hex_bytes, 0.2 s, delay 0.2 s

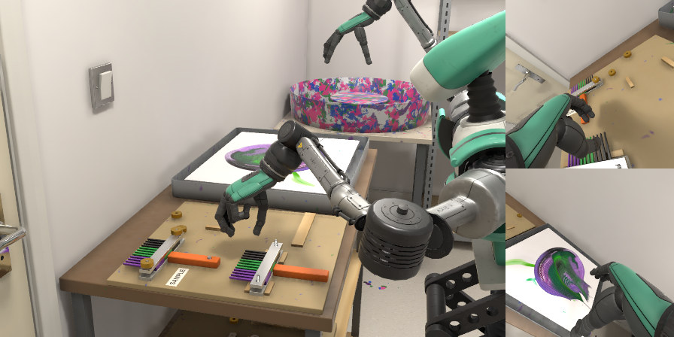R 270 243 1681, 0 100 0, -96 0 26, 96, tips 15 -12 123, 21 106 124, 4 106 125, -13 107 122, -28 104 102. L -20 501 1096, -1 100 -3, 100 1 -4, 37, tips 15 -21 125, 23 -72 125, 6 -73 126, -10 -40 62, -21 -39 56. Base. Camera 577, 0 32 95, 100 0 0

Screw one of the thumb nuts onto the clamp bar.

80080080080080080000080080080080080080080080080080080080080080080099D6857FC7F48176119E08008008008008008008008008008008008117FE801810800800800
